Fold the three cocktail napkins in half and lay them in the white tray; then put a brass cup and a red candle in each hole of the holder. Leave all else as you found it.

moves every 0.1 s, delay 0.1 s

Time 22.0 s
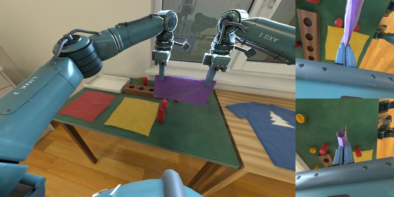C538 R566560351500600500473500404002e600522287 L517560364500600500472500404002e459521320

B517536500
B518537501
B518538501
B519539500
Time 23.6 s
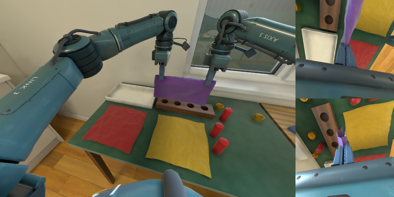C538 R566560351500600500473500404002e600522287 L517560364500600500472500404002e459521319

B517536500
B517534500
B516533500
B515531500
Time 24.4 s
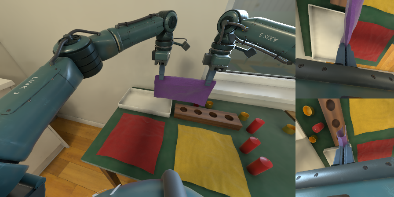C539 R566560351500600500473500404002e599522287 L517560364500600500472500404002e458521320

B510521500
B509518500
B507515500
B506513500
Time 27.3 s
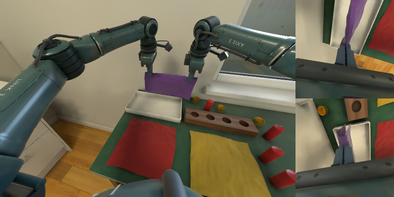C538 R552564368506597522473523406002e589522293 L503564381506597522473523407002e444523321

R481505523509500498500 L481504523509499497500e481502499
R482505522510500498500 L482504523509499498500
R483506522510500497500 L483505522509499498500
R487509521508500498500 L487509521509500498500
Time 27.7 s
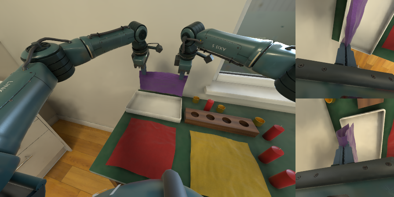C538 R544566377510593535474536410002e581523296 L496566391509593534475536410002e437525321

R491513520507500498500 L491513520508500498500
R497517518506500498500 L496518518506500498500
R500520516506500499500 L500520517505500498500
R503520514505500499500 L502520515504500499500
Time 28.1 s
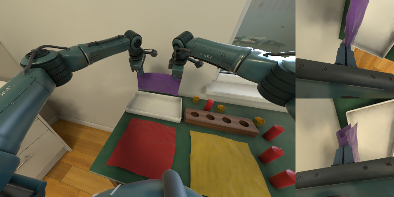C538 R541572385513589543476545414002e575526299 L493572399512589544476545414002e433529321

R503517512504500499500 L503517512504500499500
R502513508 L503513508
R501509505502500499500 L501509505502499499500
hold
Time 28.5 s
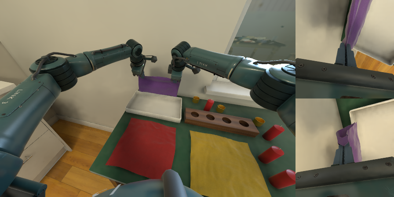C538 R542578390514587548477550416002e574531299 L494579403514587548477550416002e435534322

L500501501
hold
hold
hold
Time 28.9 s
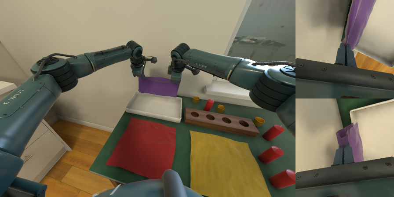C538 R542579390514587548477550417002e574531300 L494579404514586548477550417002e435534322

hold
hold
R500500501
hold
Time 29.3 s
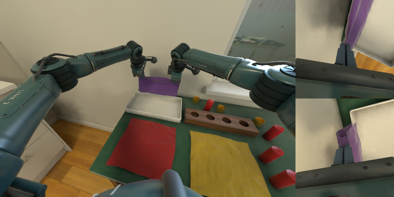C538 R542579390514587548477550417002e574531300 L494579404514587548477550417002e435534322

hold
hold
hold
hold
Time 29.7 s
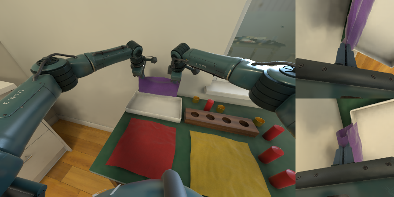C538 R542579390514587548477550417002e574531300 L494579404514587548477550417002e435534322

hold
hold
hold
hold
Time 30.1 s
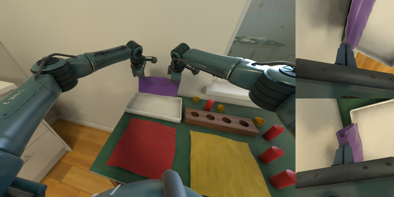C538 R542579390514587548477550417002e574531300 L494579404514586548477550417002e435534322

hold
hold
hold
hold
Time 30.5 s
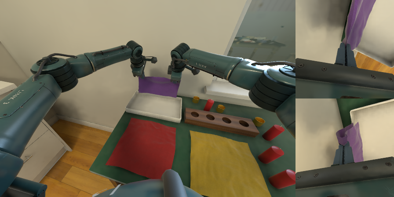C538 R542579390514587548477550417002e574531300 L494579404514587548477550417002e435534322

hold
hold
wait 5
R500502499 L500502499
R500505498 L500505498
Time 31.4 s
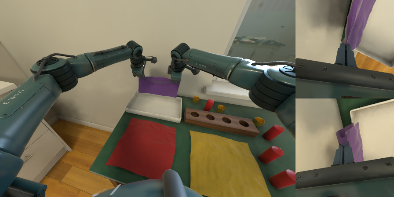C538 R542579390514587548477550417002e574531300 L494579404514586548477550417002e435534322

R500510497 L499509497500501501500
R499512497500500501500 L499512496
R499514497 L499514496e495502499
R499514497 L499514496
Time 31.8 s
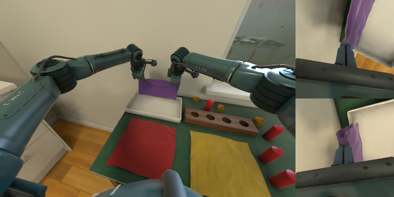C538 R542583389513587548476550417002e575533299 L494583402513587548476550417002e434536322

R499514496 L499513497
R499513496 L499514496
R499512495 L499512495
R498511492 L498510492
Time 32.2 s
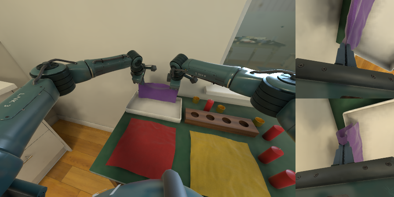C538 R541589387513587548476550417002e577535299 L493589401513587548476550417002e432538322

R497510491 L497510491
R497509490 L497510490
R498510490 L497510490
R498510490 L498510490
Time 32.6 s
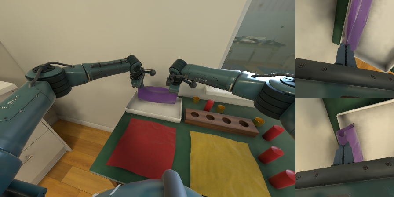C538 R540594383513587548476550417002e580537298 L492594396514587548476550417002e427540321

R497510491 L497510491
R497510491 L497510491
R498510491 L497510491
R498510491 L498510491
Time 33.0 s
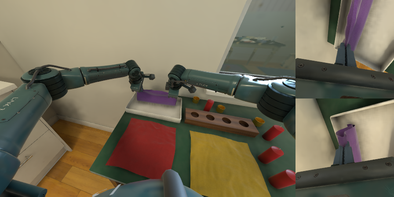C538 R539597380513587548476550417002e582538298 L491597393514587548476550417002e425541320

R498508492 L498508493
R499506495 L499505495
hold
R500501499 L500501499
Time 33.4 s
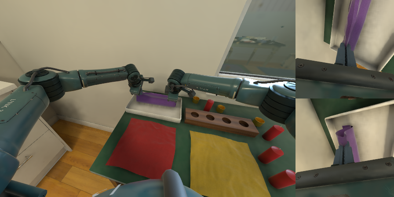C538 R539601377513587548476550417002e583539298 L490600390514587548476550417002e423542320

hold
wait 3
R499501499 L499502498
R499503496 L499504496
R498507493500500499500 L498507493500499500500
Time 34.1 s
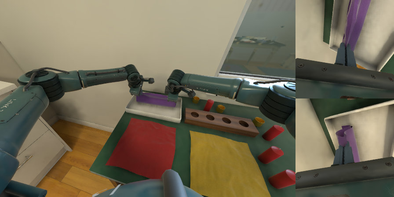C538 R538601376513587548476550417002e583539298 L490601390514587548476550417002e422542319

R497509491 L497509491
R496510490 L496510490e492500497
R497510489 L496510490
R497510489 L497509490
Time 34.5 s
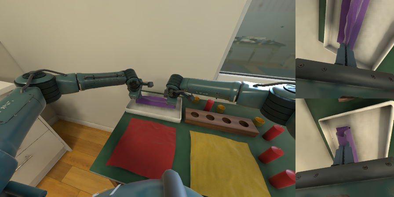C538 R537604373514587548477550417002e584540297 L489605386513587548477550416002e420543319

R497510489 L498511489
R497511490 L497511490
R498511490499500500500 L497511490
R497511490 L497511490498500500500
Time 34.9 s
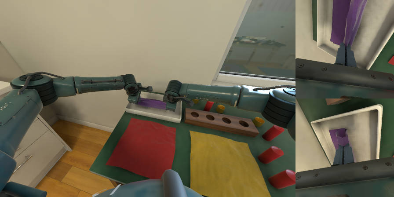C538 R536609368514587548477550416002e586543297 L487610381513587548477550417002e417545317

R497511491498500500500 L497512490497499501500
R497512491497500500500 L497512491
R498512491497500501500 L498512491498500501500
R498510492498500501500 L498510493
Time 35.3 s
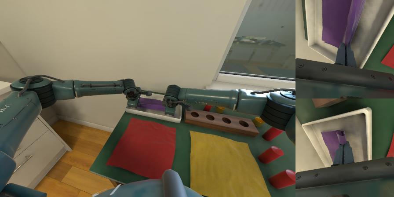C538 R535614364513588545477547415002e586544297 L486614377512588546477547415002e416546317

R499507495 L499507495498500500500
L499503498
hold
hold
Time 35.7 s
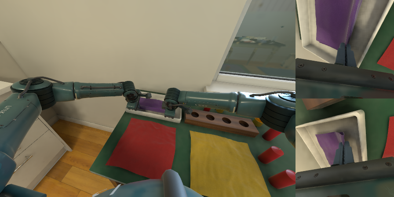C538 R534616362513589544476546414002e586546296 L486616376512589544477545414002e415548317

L500500500
R500500500
R499500497 L499500498500501501500
R499500495499500501516 L499499496500501501515
hold
R500500499
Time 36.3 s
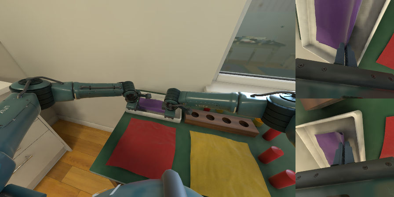C538 R534616361512589543476545414012e587546296 L486616375512589544475545414013e415547316

L500500500
hold
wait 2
R500498499 L500498498
R499495497 L499496497
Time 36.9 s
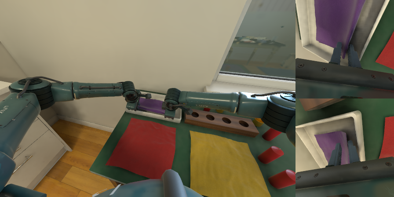C538 R534616361512589543476545414018e587545296 L486616374512589543475545414017e415547316

R499491495499500500500 L498492495499500500500
R498489494 L498489494
R499487494498500500500 L498487493498500501500
R498487494 L498487494
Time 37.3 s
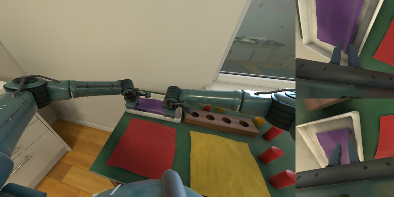C538 R533612359512590542476544413018e587544296 L485612372512590543475544414017e413546316

R498487494498500501500 L499487494498500500500
R499487494498500501503 L499487494498500500503e497490499
R499488494498500501500 L499487494498500501500
R498488494498500500500 L498487494498500501500
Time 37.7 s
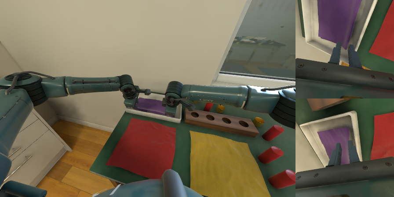C538 R533607356511591539475541412021e589540295 L484606370511591540475541412020e412542315

R498488494497500500500 L498488494497500501500
R498487494 L498488494
R499490495498500501500 L499491495498501500500
R499493497 L499493497498500500503
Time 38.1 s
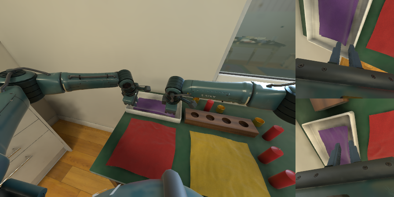C538 R532602354511592537475538411021e589538295 L484602367510592537475539411020e411540315

R500497499499500500500
R500499499
hold
hold
hold
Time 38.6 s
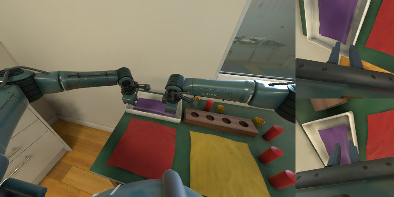C538 R532601353510593536475537411021e590537295 L483601367510593536475537411023e411539315

hold
R499500495499500501503 L499500494499500501500
R498500489497500501507 L498500488497500501505
R496501480494500501500 L497500480495501501500
R494501472492500502507 L495501473493501502508
R493502465491500503500 L493502465490500503500
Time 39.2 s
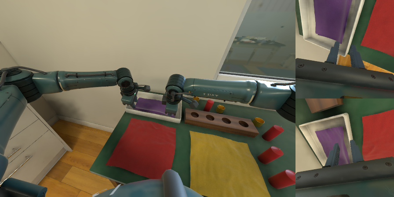C538 R530601347509595530474532409032e591537294 L483601361509595531474532409032e409539314

R492502460489500503506 L493502459488500503507e492496495
R491502457488501503500e506499497 L493502457488501503500e492495495
R491501456488501503507 L492502457488501504506
R492502457488500503500 L492502458488500504500
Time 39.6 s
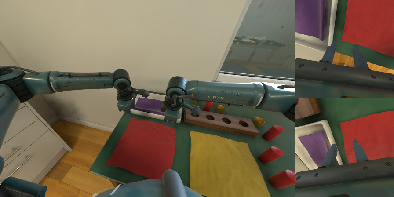C538 R527601333505598518473518405041e593537293 L480601346505598518472519406041e406537312

R492505459488500504500 L493505459488500503500
R493513466491500503500 L494513465491500502500
R494520473494500501500 L495521473494500502500
R496525481 L496525482
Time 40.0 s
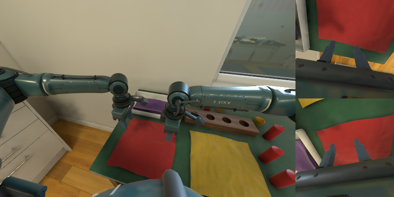C538 R524604315500600502472502404048e595541292 L477604328501600502472502404047e403539311

R498525488 L498526488499500500503
R499521492 L499520493
R499515495 L499514495e500502500
R499507498 L499507497e500499500
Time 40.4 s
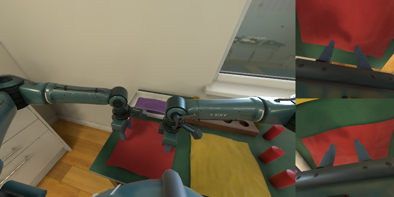C538 R523614310500600500472500404048e595545292 L476614324500600500472500404050e403543310

R500502499500501501500
R500500500
R500500500500500500500
hold
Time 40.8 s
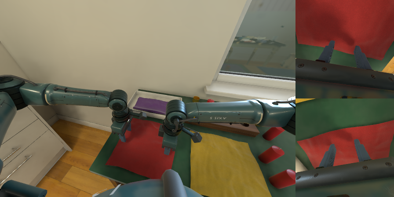C538 R523615309500600500471500404048e595546292 L475615323500600500472500404050e403542310

hold
hold
R500503500 L500504499
R500507499 L499508498
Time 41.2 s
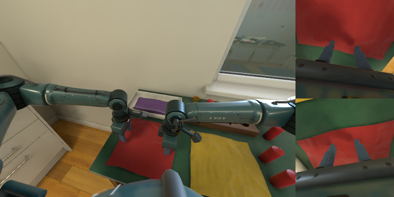C538 R523615309500600500472500404048e595546292 L475615323500600500472500404050e403543310

R500509499 L498510497
R500508499 L498509497
R500505499 L498506498
hold
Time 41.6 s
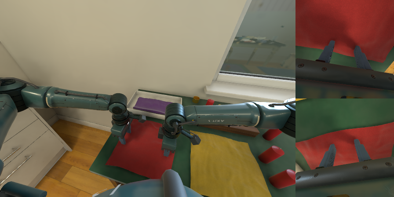C538 R523618309500600500472500404048e594548292 L475619322500600500472500404050e403544310

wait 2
R501501500
R501502500 L500501500
R500503500 L500503500
R500503501 L500504500
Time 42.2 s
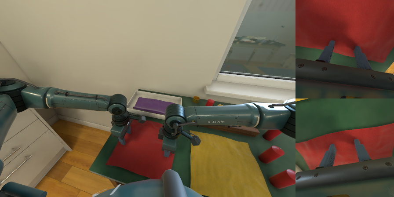C538 R523619309500600500472500404048e595548292 L475619322500600500472500404050e402545310

R500503501 L500503500
R500503500 L500503500
R500503500 L500503500
R500503500 L500503500500500501497
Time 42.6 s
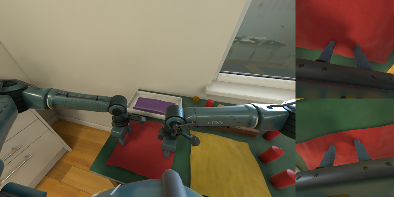C538 R523620309500600500472500404048e594549292 L475620322500600500472500404050e403545310

R500503500
R500504500
hold
R500503500
R500503500500500500493 L500503501500500499493
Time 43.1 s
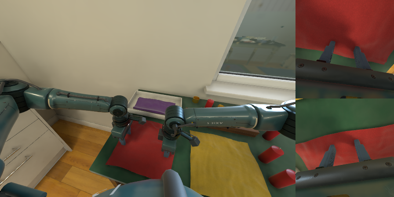C538 R523620309500600500472500404048e594549293 L475620322499600500472500404048e403545310

hold
R500502500
hold
R500503501500500500494 L500502501500500500493
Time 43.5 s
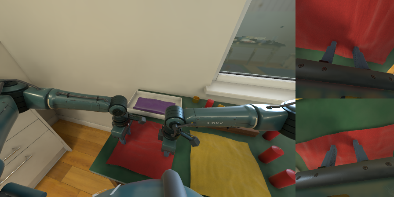C538 R523620309500600500472500404041e594549293 L475620322500600500472500404042e403545310

hold
hold
R500502501 L500503500
R500502500500500500492 L500503500500500500493
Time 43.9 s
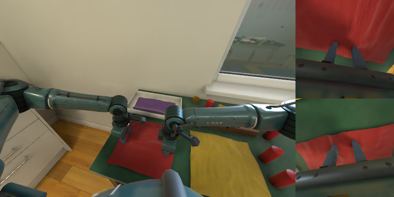C538 R523620309500600500472500404036e594549293 L475620322500600500472500404036e403545310

hold
R500503500
hold
R500503500500500500494 L500502500500500500493
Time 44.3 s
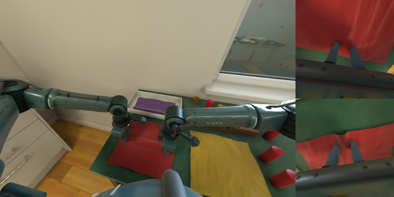C538 R523620309500600500472500404029e594549293 L475620322500600500472500404029e403545310

hold
L500503500
R501502501
R501502501500500500493 L500503500500500500493
R501503501
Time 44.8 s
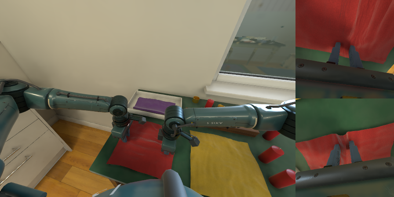C538 R523620309500600500472500404017e594549293 L475620322499600500472500404017e403545310

hold
hold
R500503500500500500493 L500502501500501500493
hold
L500503501
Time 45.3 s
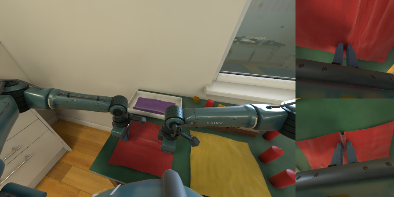C538 R523620309500600500472500404011e594549293 L475620322499600500471500404010e403545310

hold
R501503501500500500495 L500503500500500500495
R501502501500500500495 L500503500500500500495
R501503501
hold
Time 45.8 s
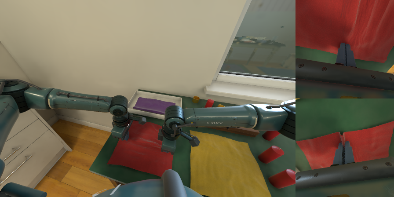C538 R523620309500600500472500404003e594549293 L475620322499600500471500404000e403545311

hold
hold
hold
hold
hold
hold
hold
hold
R501502501
hold
R501503501
hold
L500502500
hold
L500503501
hold
hold
hold
hold
hold
hold
hold
hold
hold
hold
hold
L500502500
hold
L500503501
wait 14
L500502500
hold
L500503501
hold
hold
hold
hold
L500497500
L500493500500500500527
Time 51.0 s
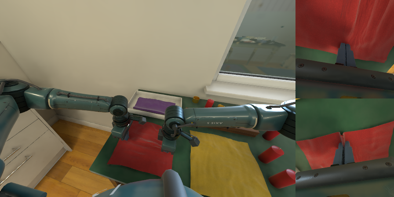C538 R523620309500600500472500404003e594549293 L475620322499600500471500404000e403545311

L499493501
L498496500500500500540
L498498500500500499540
L498499500500500500538
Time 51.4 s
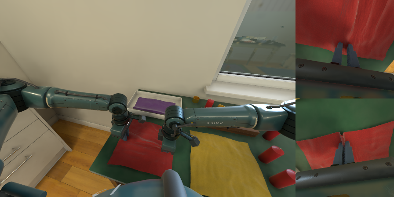C538 R523620309500600500472500404003e594549292 L474618322499600500471500404022e402544310

L499500500500500500500
L500501500
L500503501
L500504501
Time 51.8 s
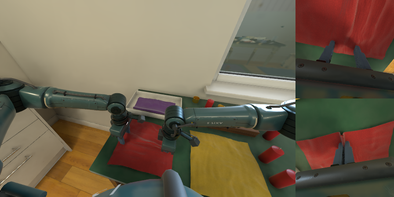C538 R523620309500600500472500404003e594549292 L474618322500600500471500404055e402544309

L500503500
hold
hold
hold
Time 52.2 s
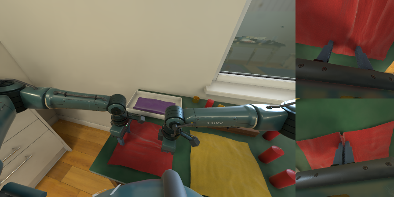C538 R523620309500600500472500404003e594549292 L474619322500600500471500404055e402545310

L500501500
L500503500
L500504500
L500504501
L500504501
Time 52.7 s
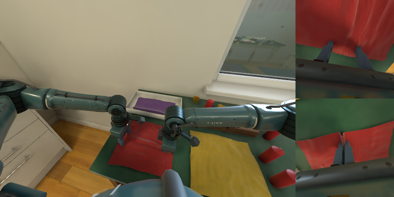C538 R523620309500600500472500404003e594549292 L474620322500600500471500404055e402545310

L500505501
L500505500
L500505500500500500497
L500504500500500500490
hold
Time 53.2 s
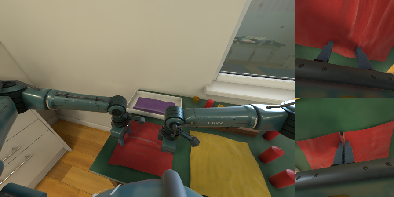C538 R523620309500600500472500404003e594549293 L474620322499600500471500404054e402546310

L500504501500500500508
hold
hold
hold
